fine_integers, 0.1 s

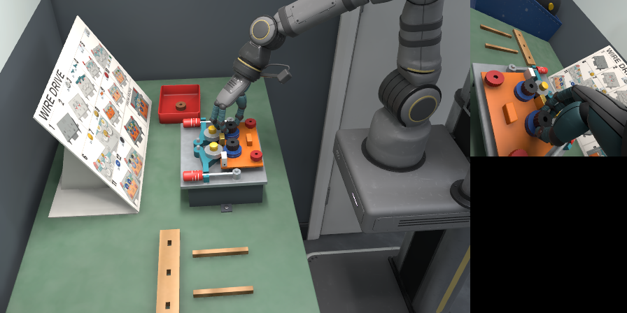R 447 -18 938, -2 -1 -100, 88 48 -2, 21, tips 11 23 104, 21 57 105, 4 56 105. Base. Camera 507 832 1583, -6 -75 -66, -100 8 0
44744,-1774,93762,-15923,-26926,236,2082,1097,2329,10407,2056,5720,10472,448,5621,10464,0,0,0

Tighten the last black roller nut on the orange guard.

44705,-1630,93847,-21246,-23106,7,620,1523,4345,9741,1900,4807,10213,456,4736,10141,-5,6,1
